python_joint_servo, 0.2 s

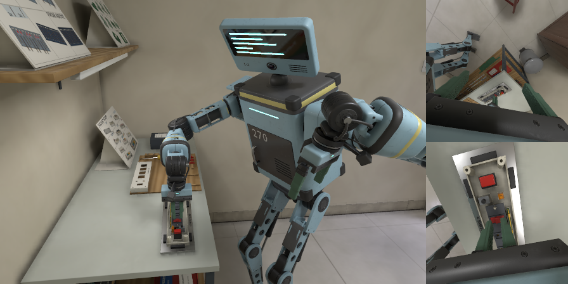R joints 87 16 -85 82 -110 86 0, 498 -45 64, 0 0 -100, 91 -40 0, 17. L joints 10 94 34 119 116 -99 -44, 341 401 363, 5 -25 -97, 98 18 0, 110. Torso joints 464. Base. Camera 881 819 715, -50 -79 -35, -85 52 2
right.servo_j([1.526, 0.273, -1.484, 1.432, -1.927, 1.505, 0.001])
right.gripper.move(0.017)
left.servo_j([0.168, 1.632, 0.590, 2.072, 2.025, -1.730, -0.769])
left.gripper.move(0.110)
torso.move(0.464)
base.move(0.000, 0.000, 0.000)

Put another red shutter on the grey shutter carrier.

right.servo_j([1.531, 0.382, -1.475, 1.584, -1.915, 1.533, 0.039])
left.servo_j([0.167, 1.633, 0.590, 2.073, 2.026, -1.728, -0.767])
